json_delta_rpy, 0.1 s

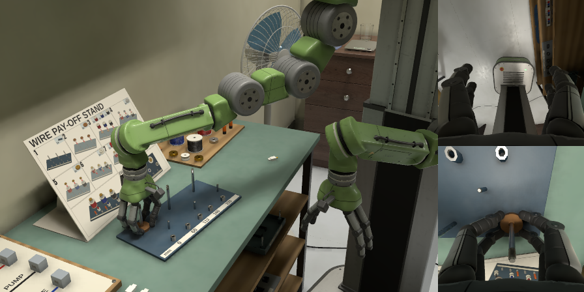R 617 -403 24, 0 0 -100, 99 12 0, 23, tips 19 -18 146, 18 21 146, -18 21 146, -18 -20 146. L 387 35 71, 0 0 -100, 0 -100 0, 126, tips 18 74 147, 18 -74 147, -18 -74 147, -18 74 147. Base. Camera 1205 431 748, -65 -61 -45, -67 74 -3

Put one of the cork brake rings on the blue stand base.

{"right": {"position": {"x": 0.4, "y": 0.2, "z": 0.1}, "grip": 0.19, "thumb": {"thumb_x": 0.0, "thumb_y": -1.5, "thumb_z": 0.0}, "index": {"index_x": 0.0, "index_y": 1.2, "index_z": 0.0}, "middle": {"middle_x": 0.0, "middle_y": 1.1, "middle_z": 0.0}, "ring": {"ring_x": 0.0, "ring_y": -1.0, "ring_z": 0.0}}}
